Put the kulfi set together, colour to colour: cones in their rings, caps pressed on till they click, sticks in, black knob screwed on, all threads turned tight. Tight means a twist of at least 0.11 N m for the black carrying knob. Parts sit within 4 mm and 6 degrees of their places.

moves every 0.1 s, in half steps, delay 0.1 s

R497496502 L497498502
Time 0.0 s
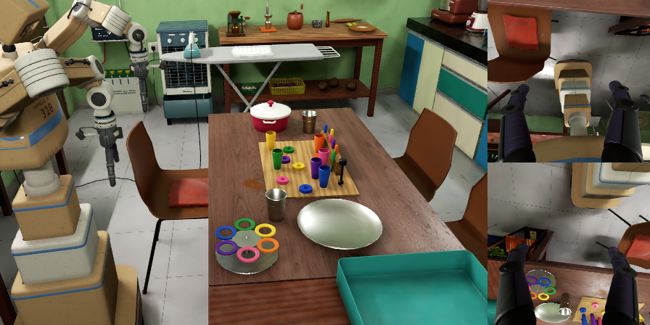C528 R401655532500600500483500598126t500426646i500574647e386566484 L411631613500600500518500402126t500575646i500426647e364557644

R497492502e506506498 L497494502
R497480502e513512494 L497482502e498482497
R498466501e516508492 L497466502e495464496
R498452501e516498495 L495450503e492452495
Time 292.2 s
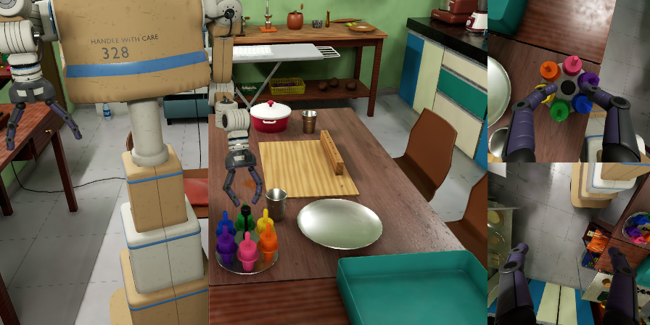C528 R382604478500600500594500534126t500426646i500574647e331525480 L499671509510588454408492463036t500527646i500474646e481622602

L503498498529478512500
L502498499529478512500
L502498499529478512500
L502498499528478513500
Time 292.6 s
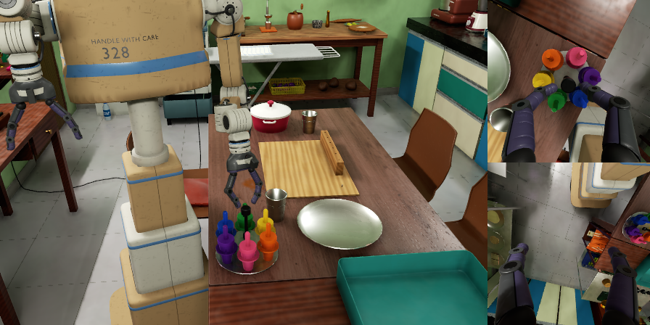C528 R382604478500600500594500534126t500426646i500574647e331525480 L500671509508596475415493447036t500527646i500474646e492622589

L501496497528480513500
L499496498524482511500
L499496498522484507500
L500498500512492504500
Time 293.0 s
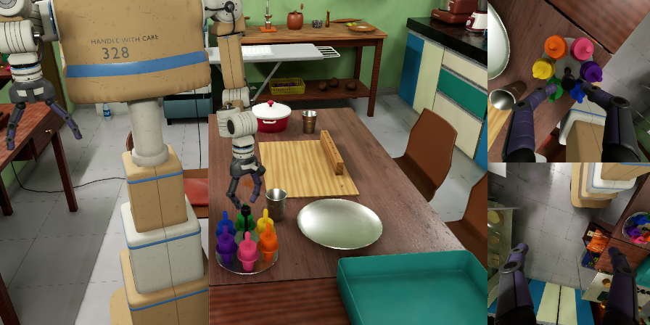C528 R382604478500600500594500534126t500426646i500574647e331525480 L500671508502600494425498434036t500527646i500474646e494620577

L501498502504498502500
hold
hold
L501498502500480500500
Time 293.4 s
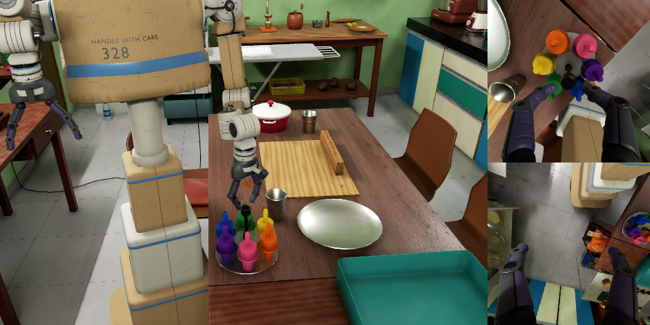C528 R382604478500600500594500534126t500426646i500574647e331525480 L499671508500600500427500431036t500527646i500474646e495619574

L501498502500456500500
L501498502500432500500
L501498502500418500500
L499498503500410500500
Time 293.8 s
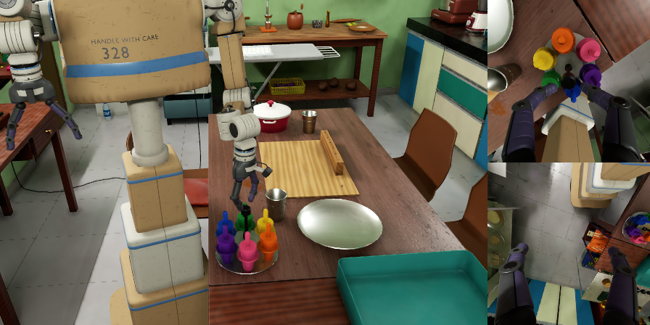C528 R382604478500600500594500534126t500426646i500574647e331525480 L500671508500600500449500414036t500527646i500474646e495619573

L501496504500408500500
L502496503500408500500
L501498502502410499500
L501498502502424499500
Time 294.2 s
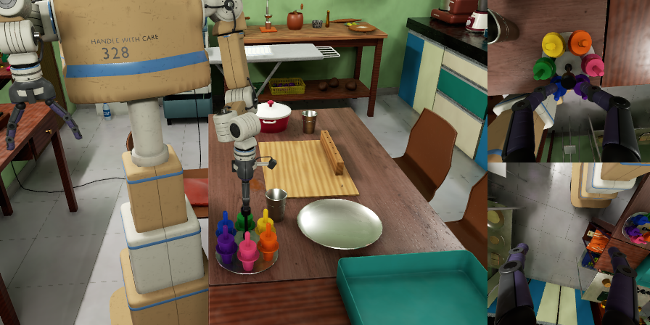C528 R382604478500600500594500534126t500426646i500574647e331525480 L500671508500600500511500401036t500527646i500474646e498618570

L501498502500444500500
L499498503500468500500
L499496503
hold
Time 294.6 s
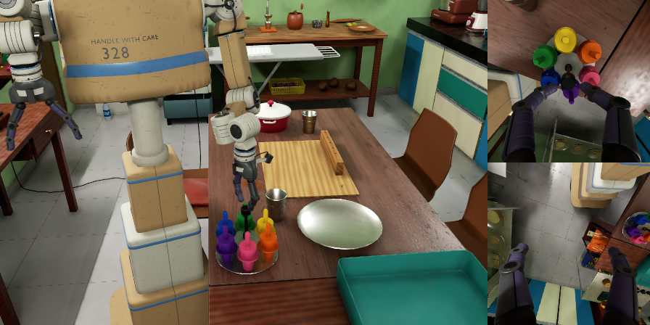C528 R382604478500600500594500534126t500426646i500574647e331525480 L500671508500600500551500414036t500527646i500474646e499617568

hold
hold
L499508503
L499520503
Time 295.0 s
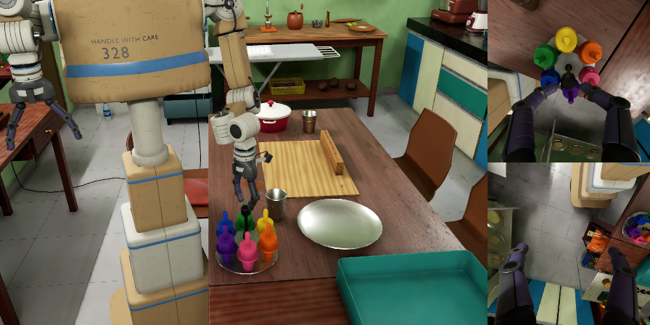C528 R382604478500600500594500534126t500426646i500574647e331525480 L500671508500600500552500415036t500527646i500474646e499617568

L499526503
L499524503t500496500i500504500
L499516503
L499506503i500504500
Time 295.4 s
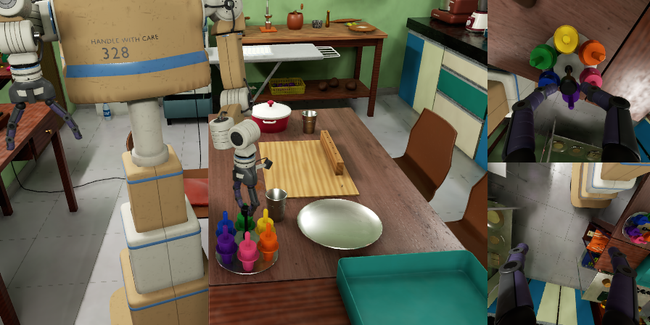C528 R382604478500600500594500534126t500426646i500574647e331525480 L499677508500600501552500414033t500525646i500475646e494618568

Li500501500
Lt500497500i500505499
L502498503i500502500
Li500505499
L501498504498504501500t500495498i500509497
L499498503498524501500t500496499i500508498
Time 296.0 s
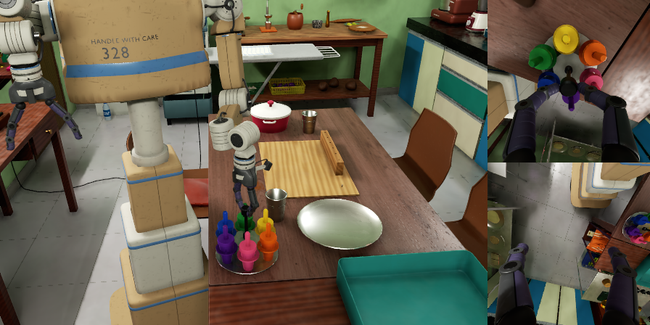C528 R382604478500600500594500534126t500426646i500574647e331525480 L499677508500600500552500414026t500521646i500479646e493618568

L501498502500550500500t500495499
L501496502500582500500t500496499
L502498503500602500500
L502498503498614501500
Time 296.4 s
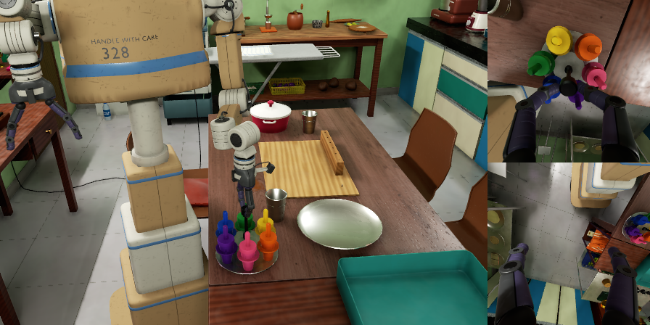C528 R382604478500600500594500534126t500426646i500574647e331525480 L499677508500600500522500402025t500521646i500479646e492618570

L502498503498616501500i500508498
L501498502498616501500t500496499
L501498502498616501500
L501498502498616501500
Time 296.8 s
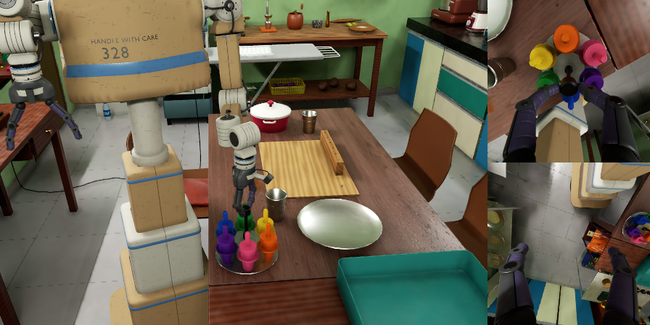C528 R382604478500600500594500534126t500426646i500574647e331525480 L499678508500600501444500417025t500521646i500479646e491619573

L501498502498614501500
L500498500498614501500
L500498500498616501500
L500498500498614501500
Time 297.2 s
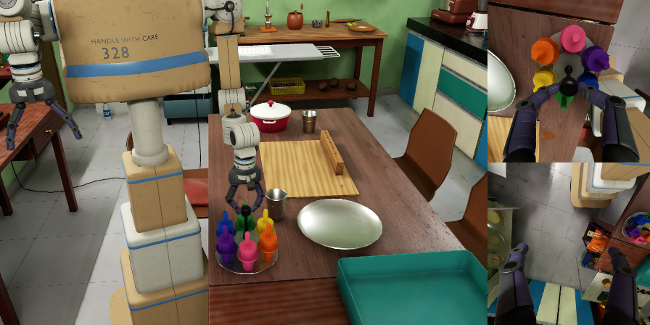C528 R382604478500600500594500534126t500426646i500574647e331525480 L500678508500600501401500486025t500521646i500480646e490620575

L500498500498616501500
L500498500498616501500
L498498501498616501500
L498498501498616501500
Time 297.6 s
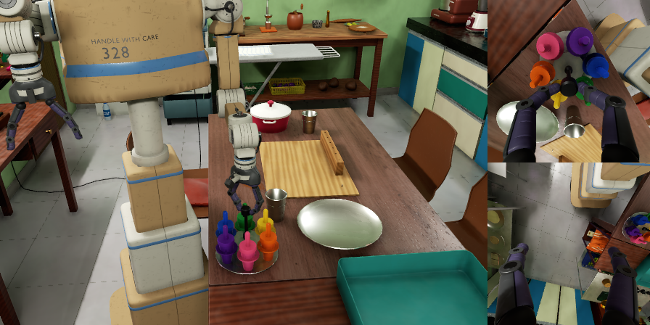C528 R382604478500600500594500534126t500426646i500574647e331525480 L500678508500600500422500562024t500521646i500480646e489620575

L498498501500614500500
L498498501500612500500
L498498501500614500500
L498498501498618501500
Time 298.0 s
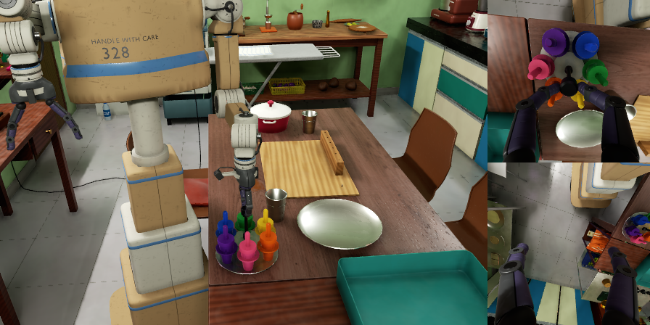C528 R382604478500600500594500534126t500426646i500574647e331525480 L500678508500600500491500600024t500521646i500480646e488620574

L499500503500614500500
L499500503500616500500e501492473
L499498503500616500500
L499498503501616502500
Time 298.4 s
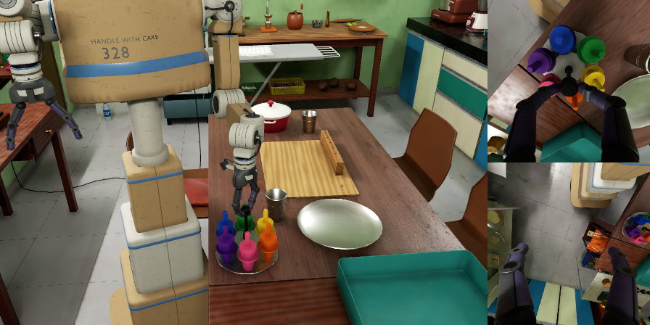C528 R382604478500600500594500534126t500426646i500574647e331525480 L500678508501600500567500574024t500521646i500480646e487619572

L499498503501614502500
L501498504500616500500
L501498504500616500500e510494489
L501498504500614500500e507496496
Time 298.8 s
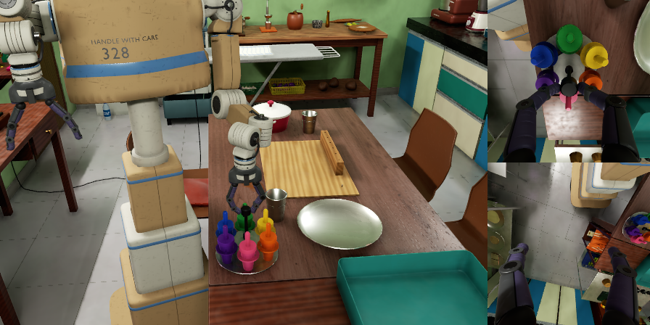C528 R382604478500600500594500534126t500426646i500574647e331525480 L500678508500600500600500501024t500521646i500480646e488618567

L502498503500614500500e504500499
L502498503500614500500e505500497
L502498503500612500500e505500497
L501498502498596501500
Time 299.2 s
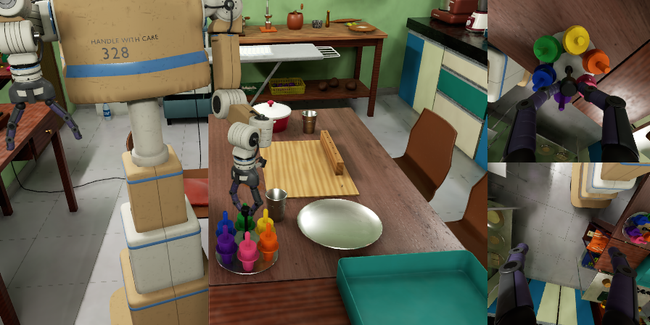C528 R382604478500600500594500534126t500426646i500574647e331525480 L499678508500600500569500428024t500521646i500480646e488618567

L502498503498574501500e505498497
L501498502500542500500
hold
hold
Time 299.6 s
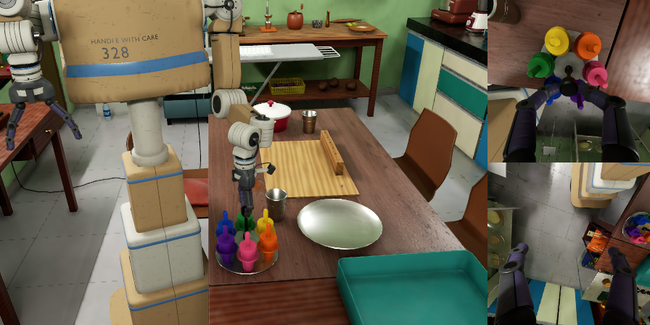C528 R382604478500600500594500534126t500426646i500574647e331525480 L499678508500600500523500403024t500521646i500480646e488617566

Lt500497499i500505499
Lt500499500i500502500
Lt500501500i500499500
L502498503t500504500i500497500
hold
Li500498500
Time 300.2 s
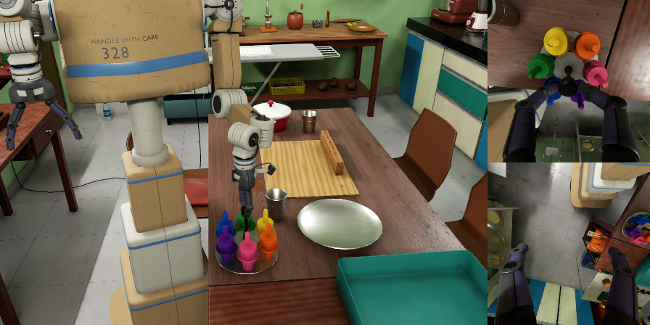C528 R382604478500600500594500534126t500426646i500574647e331525480 L500678508500600500522500403029t500523646i500477647e488617566

hold
Li500499500
L499498503500496500500t500501500i500499500
L499498503500476500500
L501498502500450500500
